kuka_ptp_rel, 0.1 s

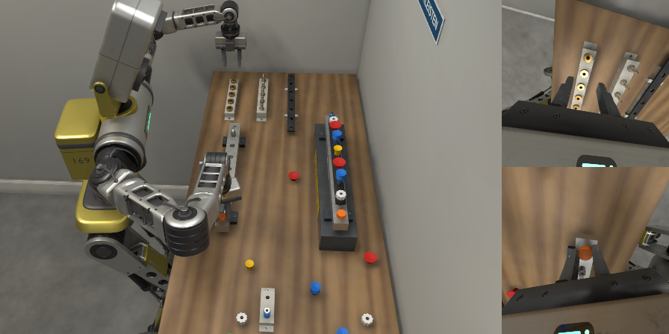R joints 112 49 -117 136 -87 73 -22, 300 -166 67, 0 0 -100, -97 -26 0, 24. L joints 73 91 -64 94 -89 99 -93, 351 524 132, 0 0 -100, 99 -12 0, 44. Torso joints 386. Base. Camera 354 -1013 1113, 3 70 -71, 100 -5 -2

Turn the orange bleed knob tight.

R: PTP_REL {A1 0.20, A2 -0.03, A3 -0.10, A4 -0.03, A5 0.18, A6 -0.03, A7 11.68}
R: GRIP(0.1)
L: PTP_REL {A1 0.06, A2 -0.03, A3 0.06, A4 -0.01, A5 -0.01, A6 0.13, A7 0.02}
